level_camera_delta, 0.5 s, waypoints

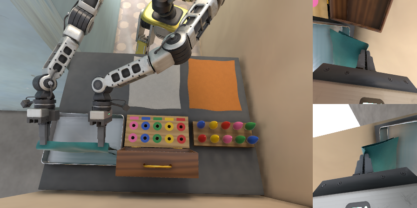R -391 625 101, -2 41 -91, 1 91 41, 3. L -184 624 94, -3 41 -91, -1 -91 -41, 3. Base. Camera 1561, 2 93 37, 100 -2 0

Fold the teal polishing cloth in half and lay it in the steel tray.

R500500500500500500503 L500500500500500500503 B500500500
